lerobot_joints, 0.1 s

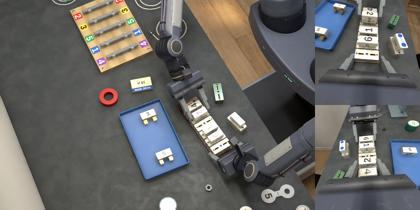R joints 34 71 53 95 -34 36 -69, 494 2 59, -1 77 -64, 100 1 0, 55. L joints 17 53 0 93 35 47 47, 490 146 19, 1 -72 -70, -100 -1 0, 75. Torso joints 519. Camera 948 614 1575, -21 -41 -89, -86 51 -3
{"right_j1.pos": 33.9, "right_j2.pos": 70.7, "right_j3.pos": 52.8, "right_j4.pos": 94.7, "right_j5.pos": -33.6, "right_j6.pos": 36.2, "right_j7.pos": -69.3, "right_grip.pos": 50, "left_j1.pos": 17.0, "left_j2.pos": 52.8, "left_j3.pos": -0.1, "left_j4.pos": 92.9, "left_j5.pos": 34.8, "left_j6.pos": 47.4, "left_j7.pos": 46.5, "left_grip.pos": 68, "t1.pos": 519.4}

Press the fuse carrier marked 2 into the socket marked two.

{"right_j1.pos": 33.3, "right_j2.pos": 69.3, "right_j3.pos": 53.4, "right_j4.pos": 95.2, "right_j5.pos": -33.0, "right_j6.pos": 36.5, "right_j7.pos": -68.3, "right_grip.pos": 55, "left_j1.pos": 17.0, "left_j2.pos": 52.9, "left_j3.pos": -0.1, "left_j4.pos": 92.9, "left_j5.pos": 34.8, "left_j6.pos": 47.5, "left_j7.pos": 46.6, "left_grip.pos": 59, "t1.pos": 519.6}
